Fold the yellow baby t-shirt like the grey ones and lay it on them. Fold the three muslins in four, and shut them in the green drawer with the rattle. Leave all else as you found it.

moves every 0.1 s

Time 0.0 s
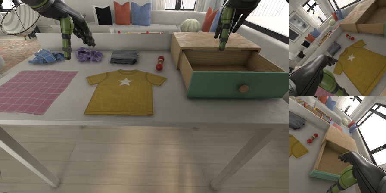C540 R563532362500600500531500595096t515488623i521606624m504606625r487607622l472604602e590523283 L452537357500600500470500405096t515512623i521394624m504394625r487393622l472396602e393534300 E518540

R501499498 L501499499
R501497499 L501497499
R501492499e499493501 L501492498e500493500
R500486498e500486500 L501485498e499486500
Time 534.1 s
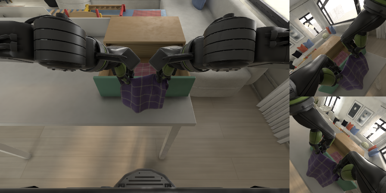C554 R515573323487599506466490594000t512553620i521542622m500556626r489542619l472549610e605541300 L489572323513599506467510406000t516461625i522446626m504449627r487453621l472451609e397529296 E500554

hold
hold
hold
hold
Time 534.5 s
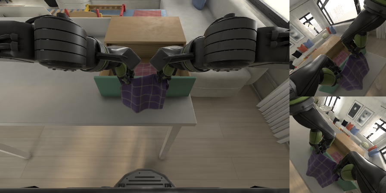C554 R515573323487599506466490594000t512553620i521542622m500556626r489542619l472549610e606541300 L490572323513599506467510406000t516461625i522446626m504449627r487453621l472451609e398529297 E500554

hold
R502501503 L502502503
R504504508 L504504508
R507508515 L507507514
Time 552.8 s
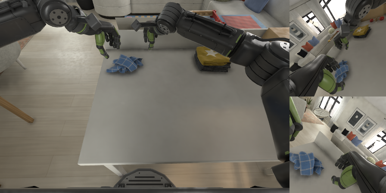C554 R507589393492598520475478594032t515524624i521570626m504570626r487571621l472573609e579552314 L470576362511599506448511415045t515483624i521424625m504423625r487423622l472420609e391538292 E500554

R489521519504502500500e478511504 L482506492503507500500
R490522518504502500500 L482507492503507500500
R490524517504501500500 L483507492503508501500
R491526517504501500500 L483509492503508501500
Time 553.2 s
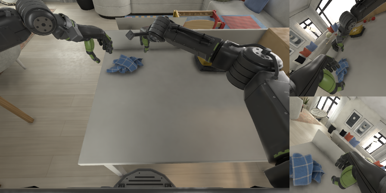C554 R503597401492597525477474594032t515524624i521570626m504570626r487571621l472573609e569557315 L463579360512599509440514421045t515483624i521424625m504423625r487423622l472420609e385542285 E500554

R492527516504502500500 L484509492504507500500
R493522511 L487508493503506500500
R495516507502501500500 L491505495502504500500
R499508503 L496502497
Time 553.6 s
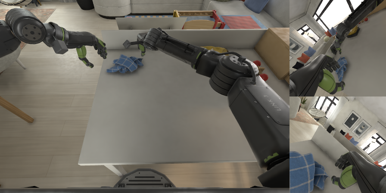C554 R499609408493595529479470593032t515524624i521570626m504571626r487571621l472573609e560563315 L456583357512598513432518429045t515483624i521424625m504423625r487423622l472420609e381545280 E500554

L500500498
hold
hold
hold
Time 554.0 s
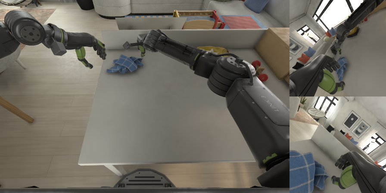C554 R499610409493595530479469593032t515524624i521570626m504571626r487571621l472573609e560563315 L455583357512598513432518429045t515483624i521424625m504423625r487423622l472420609e380545279 E500554

R500501498501497500500
R501505498502494501500
R502509498503492502500
R503512498504490502500
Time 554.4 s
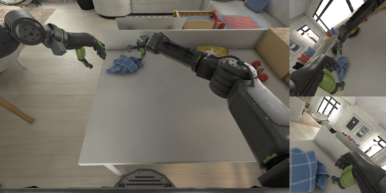C554 R499612408490594532472467590032t515524624i521570626m504571626r487571621l472573609e562565315 L455583357513598513432518429045t515483624i521424625m504423625r487423622l472420609e381545279 E500554

R503512498504489501500
R501512498503490501500
R499512499502494501500
R497512498
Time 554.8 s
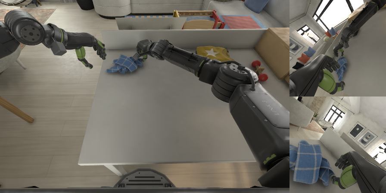C554 R499617408484593534461463584032t515524624i521570626m504571626r487571621l472573609e564569314 L455583357512598513432518429045t515483624i521424625m504423625r487423622l472420609e380545279 E500554

R496509498
R497506498
hold
R500500498
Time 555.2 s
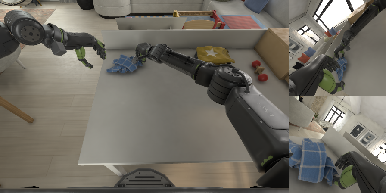C554 R497621408484593534461462584032t515524624i521570626m504571626r487571621l472573609e562571313 L455583357513598513432518429045t515483624i521424625m504423625r487423622l472420609e381545279 E500554

hold
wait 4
R502498499
hold
R502498498
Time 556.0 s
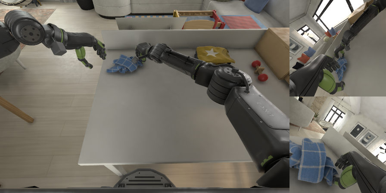C554 R497621408484593534461462584032t515524624i521570626m504571626r487571621l472573609e561571313 L455583357512598513432518429045t515483624i521424625m504423625r487423622l472420609e381545279 E500554

hold
hold
hold
R500499498t500505500i500494500m500494500r500495500l500495500
hold
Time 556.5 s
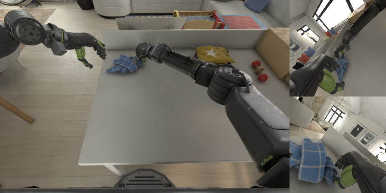C554 R497621408484593534461462584030t515525624i521569626m504569626r487569621l472571609e562571313 L455583357512598513432518429045t515483624i521424625m504423625r487423622l472420609e381545279 E500554

R499498498i500494500m500494500r500495500l500495500
R499498498t500504500i500494499m500494499r500495500l500495500
R499498497t500504500i500494499m500494499r500495500l500495500
Rt500504500i500495500m500494500r500495500l500495500
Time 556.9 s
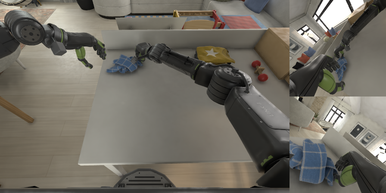C554 R496621408484593534461462584014t515531624i521559625m504560625r487562622l472564609e561571313 L455583357512598513432518429045t515483624i521424625m504423625r487423622l472420609e381545279 E500554

Rt500504500i500497500m500495500r500495500l500495500
Rt500504500i500496500m500495500r500495500l500495500
Rt500504500i500496500m500495500r500495500l501495500
Rt500504500i500496500m500495500r500495500l501495500
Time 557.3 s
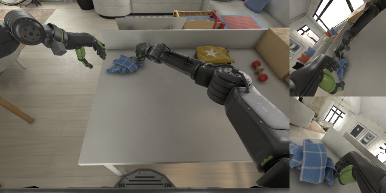C554 R496621408484593534461462584004t515536624i521555625m504553625r487555622l472557609e561571313 L455583357512598513432518429045t515483624i521424625m504423625r487423622l472420609e381545279 E500554

Rt500504500i500496500m500495500r500495500l500495500
Rt500504500i500495500m500495500r500495500l500495500
Rt500505500i500495500m500495500r500495500l500495500
Rt500505500i500494499r500495500l500496500
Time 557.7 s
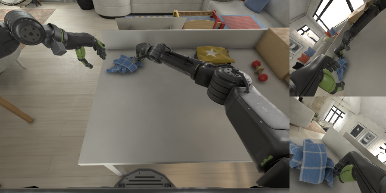C554 R496621408484593534461462584000t515538625i521552626m503548626r487549622l472551609e561571313 L455583357512598513432518429045t515483624i521424625m504423625r487423622l472420609e381545279 E500554

Rt500507499l500497500
Rt501511497i499493498m501496498
Rt503528487i498484493m501492495
Rt506542476i496475488m502487492
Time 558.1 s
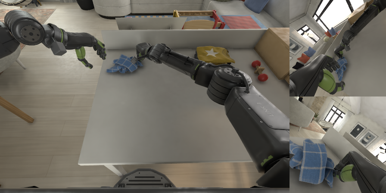C554 R496621408484593534461462584000t513539625i518550625m503547626r487547622l472549609e561571313 L455583357512598513432518429045t515483624i521424625m504423625r487423622l472420609e381545279 E500554

Rt508547471i498473486m502486492
hold
Rt508544472m502487492
Rt508544472
R501498498
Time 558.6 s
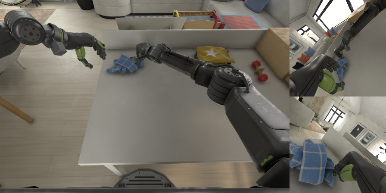C554 R496621408484593534461462584000t514541624i522549625m504548626r487547622l472549609e561571313 L455583357512598513432518429045t515483624i521424625m504423625r487423622l472420609e381545279 E500554

R502494498e501494502
R505488497
R508483496
R510481494
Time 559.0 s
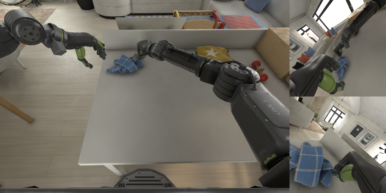C554 R498617407484593534461462584000t514541624i522549625m504548626r487547622l472549609e565568314 L455583357513598513432518429045t515483624i521424625m504423625r487423622l472420609e381545279 E500554

R511480493
R512480492
R512481489
R513482488
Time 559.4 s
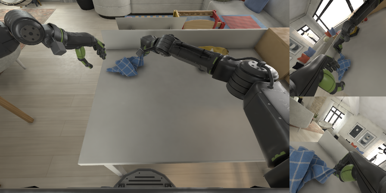C554 R503608403484593534461462584000t514541624i522549625m504548626r487547622l472549609e574565313 L455583357513598513432518429045t515483624i521424625m504423625r487423622l472420609e381545279 E500554

R513483486
R514484485
R514485483
R515486481e522492494
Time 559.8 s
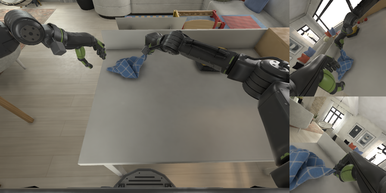C554 R508603398484593534461462584000t514542624i522549625m504548626r487547622l472549609e583563311 L455583357513598513432518429045t515483624i521424625m504423625r487423622l472420609e380545279 E500554

R515488479
R515489479
R513492482
R510495487
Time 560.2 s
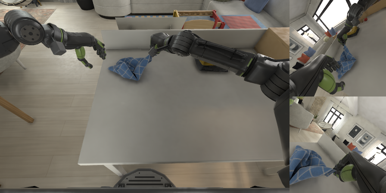C554 R514598389484593534461462584000t514542624i522549625m504548626r487547622l472549609e593560307 L455583357512598513432518429045t515483624i521424625m504423625r487423622l472420609e380545279 E500554

R506497492
hold
R501499499
hold
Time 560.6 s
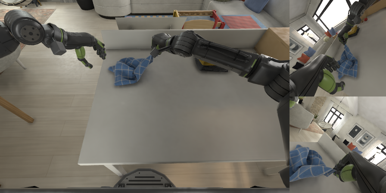C554 R515598388484593534461462584000t514542624i522549625m504548626r487547622l472549609e595560306 L455583357512598513432518429045t515483624i521424625m504423625r487423622l472420609e380545279 E500554

hold
hold
hold
R501493496502500500500 L501498497499501499500
R502486492503500501500 L502497494498501498500e498497497
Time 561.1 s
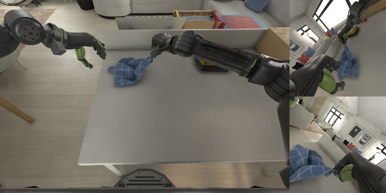C554 R515597388484592535461462584000t514542624i522549625m504548626r487547622l472549609e595560306 L455583357513598512432518429045t515483624i521424625m504423625r487423622l472420609e380545279 E500554

R503478488504500502500 L503497490498500496500
R504472486505500503500 L504496487497499495500
R504470484506500503500 L504496486496499494500
R504470484506499503500e513490493 L504496487497500494500
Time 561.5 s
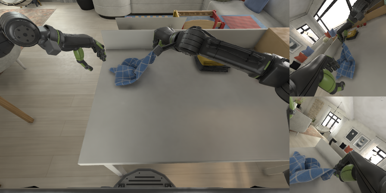C554 R516586382481589541462454580000t514542624i522549625m504548626r487547622l472549609e600559303 L457582352520598508433519428045t515483624i521424625m504423625r487423622l472420609e379545276 E500554

R503471485505499503500e511490494 L504497488497500495500
R503470486505500502500 L504497488496500495500
R503471485506500502500 L505497488496499494500
R503470485506499503500 L504497489497499494500
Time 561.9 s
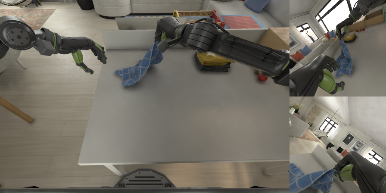C554 R517575377478585548463447577000t514542624i522549625m504548626r487547622l472549609e605555300 L458581348527596503435521427045t515483624i521424625m504423625r487423622l472420609e377546274 E500554

R504470485506499503500 L504498489497500494500
R503470485506500503500 L505498489496500494500
R503471485505500503500e507491495 L504499489496500495500
R503471485505500503500e506489495 L504499489497500495500
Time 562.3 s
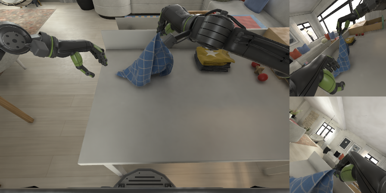C554 R518561371473579555465439571000t514542624i522549625m504548626r487547622l472549609e609552298 L460580343536593498438523425045t515483624i521424625m504423625r487423622l472420609e376547271 E500554

R503470485505500502500 L504499489498500495500
R503470485505500503500 L505499490498499496500
R503472486505500503500 L504501490497499496500
R503469486506500502500 L505499490497500496500
